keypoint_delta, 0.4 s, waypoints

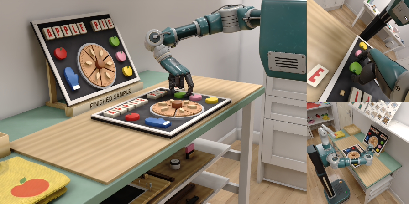R 94 444 1501, 2 100 -2, 81 -3 -58, 48, tips 15 15 124, 24 78 126, 6 78 126, -10 40 66, -21 39 60. Base. Camera 480, -1 30 95, 100 2 0

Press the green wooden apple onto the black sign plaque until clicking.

R499500501511499493493499505t500506500i499495499m500498499r500500500l500500500 B500500500
